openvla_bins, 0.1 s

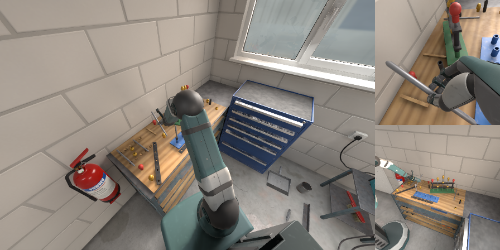R -209 -12 944, -75 32 58, 50 -29 81, 6, tips 15 36 124, 24 57 125, 5 58 125. Base. Head -25 45. Camera 835, 0 -71 -71

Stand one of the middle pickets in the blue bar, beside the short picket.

139 120 125 141 127 136 0 128 128 128 128 128 128 128 128 128 128 128 128 128 128
